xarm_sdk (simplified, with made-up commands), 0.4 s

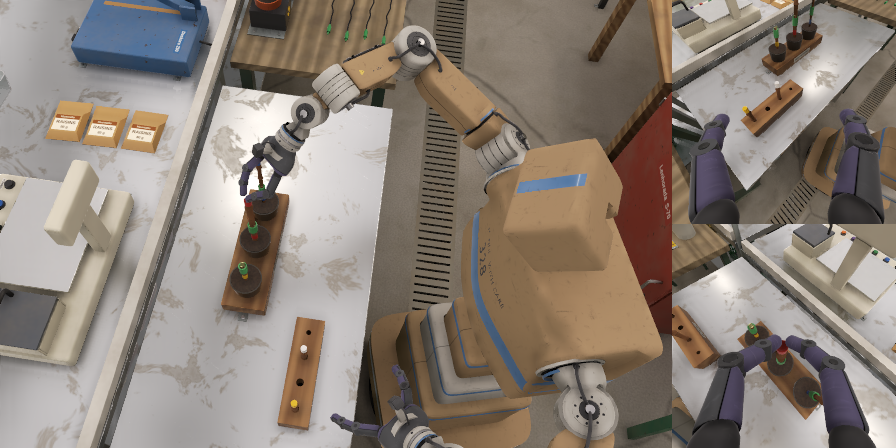R 594 -267 303, 63 35 -70, 50 -87 1, 4, tips 0 -11 146, 0 10 147. L 392 189 284, 40 -68 -61, -86 -51 0, 126, tips 0 75 146, 0 -74 147. Base. Camera 520 392 1387, -9 -46 -88, -99 12 4
right.set_servo_cartesian([594.0, -266.8, 303.5, 178.8, -45.8, 30.7])
right.set_gripper_position(24)
right.move_thumb(0.0, -10.7, 146.2)
right.move_index(0.0, 9.5, 147.1)
left.set_servo_cartesian([392.1, 188.8, 284.0, -180.0, -52.1, -59.3])
left.set_gripper_position(850)
left.move_thumb(0.0, 74.6, 146.0)
left.move_index(0.0, -74.1, 146.5)
base.move(0.0, 0.0, 0.0)

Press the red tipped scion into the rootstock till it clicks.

right.set_servo_cartesian([594.5, -266.8, 295.1, 178.8, -45.8, 30.8])
right.set_gripper_position(0)
right.move_thumb(0.0, -1.0, 142.9)
right.move_index(0.0, -4.1, 142.0)
left.set_servo_cartesian([392.0, 188.9, 284.0, -180.0, -52.1, -59.3])
